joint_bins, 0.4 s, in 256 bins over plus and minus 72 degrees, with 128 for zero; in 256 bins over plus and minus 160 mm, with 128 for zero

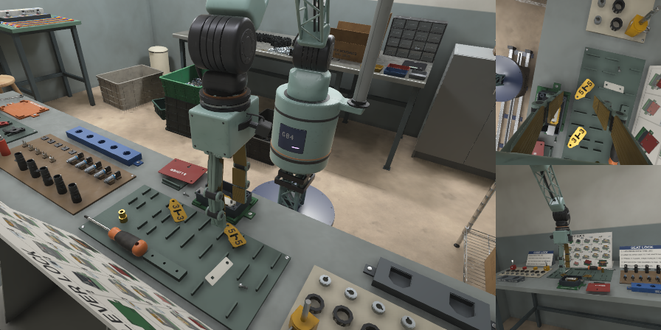R joints -9 39 96 4 45 -88, 821 138 936, -1 4 -100, 100 7 -1, 80. Torso joints 69. Base. Camera 1242 420 1386, -72 -41 -56, -52 85 5

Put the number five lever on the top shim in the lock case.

126 130 124 124 131 68 116 128 128 128 128
